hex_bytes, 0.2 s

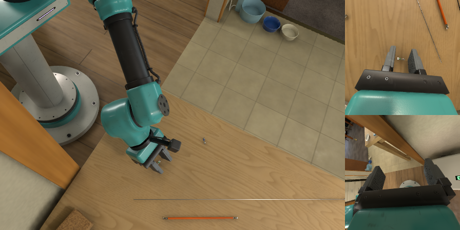R -516 624 208, 82 56 -13, -41 41 -82, 94. L 34 738 190, 52 78 -35, -56 0 -83, 32. Camera 767, 8 91 41, 100 -9 0

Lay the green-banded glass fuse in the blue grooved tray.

8008008008008008000007DF801827800800800B7F
